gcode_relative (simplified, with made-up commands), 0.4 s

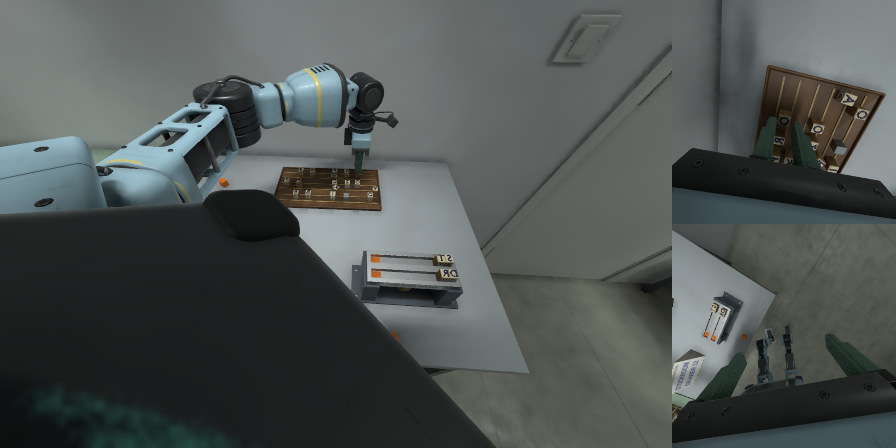R 402 -158 394, 0 0 -100, 0 -100 0, 110. L 597 451 52, 0 0 -100, -69 -72 0, 22. Base. Head 50 51. Camera 172 58 478, 41 48 -78, 76 -65 0

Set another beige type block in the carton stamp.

T2 G91 G1 X0.1 Y0.3 Z-22.0 A0.0 B0.0 C0.0 S25.8
